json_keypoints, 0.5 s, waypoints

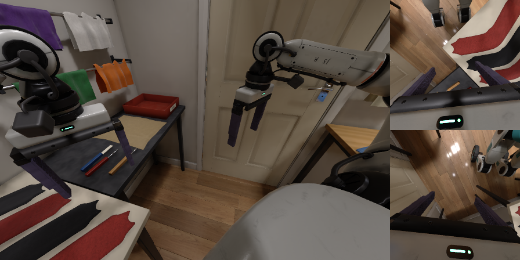R 307 -425 178, 0 0 -100, 0 100 0, 128. L 441 -8 178, 0 0 -100, 0 100 0, 128. Base. Head -40 35. Camera 138 -57 455, 62 -52 -58, -64 -77 0
{"right": {"points": [307.5, -424.9, 297.7, 307.3, -498.8, 177.6, 307.4, -350.8, 177.8]}, "left": {"points": [440.8, -7.6, 297.7, 440.8, 66.4, 177.6, 440.9, -81.6, 177.7]}, "base": [0.0, 0.0, 0.000], "head": [-0.699, 0.618]}

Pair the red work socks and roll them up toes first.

{"right": {"points": [307.7, -423.8, 297.7, 307.7, -497.7, 177.6, 307.8, -349.7, 177.8]}, "left": {"points": [440.1, -6.8, 297.7, 440.0, 67.1, 177.6, 440.1, -80.9, 177.7]}, "base": [0.0, 0.0, 0.296], "head": [-0.697, 0.618]}
